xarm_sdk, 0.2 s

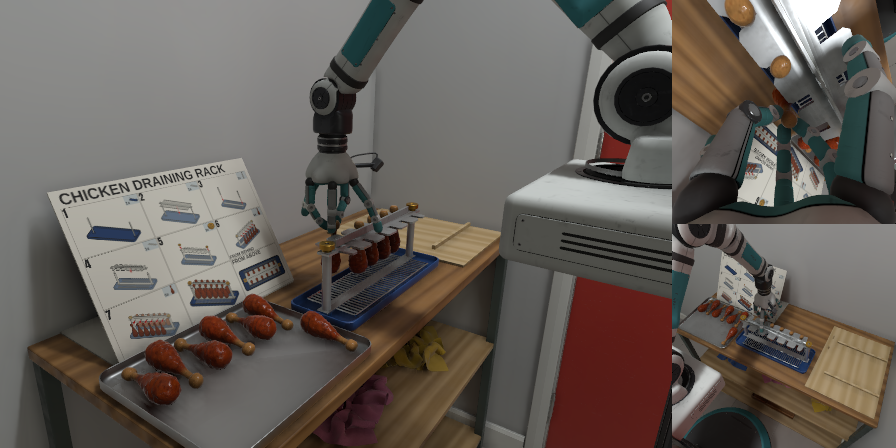R 574 3 936, 0 0 -100, -4 100 0, 13, tips 0 -15 147, 93 -30 143, 10 14 147, -7 9 145, -93 -31 143. Base. Camera 0 747 1234, 57 -76 -30, -79 -61 2
arm.set_servo_cartesian([574.1, 2.6, 936.1, -179.8, -0.1, -177.5])
arm.set_gripper_position(71)
arm.move_thumb(0.0, -15.0, 146.7)
arm.move_index(93.0, -30.5, 142.8)
arm.move_middle(10.3, 14.5, 147.2)
arm.move_ring(-6.5, 9.0, 144.8)
arm.move_little(-92.9, -30.6, 142.7)
base.move(0.0, 0.0, 0.0)

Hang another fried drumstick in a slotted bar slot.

arm.set_servo_cartesian([570.1, 3.6, 936.1, -179.8, -0.1, -177.6])
arm.set_gripper_position(0)
arm.move_thumb(0.0, -9.7, 144.0)
arm.move_index(93.1, -30.4, 142.7)
arm.move_middle(5.5, 6.7, 142.6)
arm.move_ring(-4.8, 8.6, 143.8)
arm.move_little(-93.0, -30.7, 142.6)
base.move(0.0, -0.2, 0.0)
